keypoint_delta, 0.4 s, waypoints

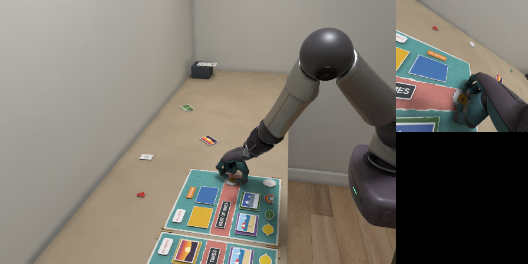R 100 652 949, 0 100 0, -81 0 58, 17, tips 17 25 107, 17 69 108, 6 44 73, -10 41 64, -21 39 57. Base. Camera 1439, -1 45 90, 100 2 0

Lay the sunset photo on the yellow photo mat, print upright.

R500496500503501498496501503t499497500i500503500m500500501r500500502l500500502 B500500500
